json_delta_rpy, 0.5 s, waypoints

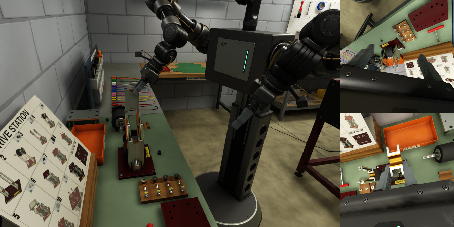R 583 -126 1082, 58 -22 -79, -35 -94 0, 26. L 453 332 1123, 19 -43 -88, 92 40 0, 100. Camera 951 666 1394, -52 -74 -43, -83 56 4

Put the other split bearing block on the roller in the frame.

{"right": {"position": {"x": -0.4, "y": -0.8, "z": -114.9}, "rotation": {"roll": 0.1, "pitch": -0.1, "yaw": -0.1}, "grip": 0.13}, "left": {"position": {"x": -0.4, "y": -0.2, "z": 0.2}}}
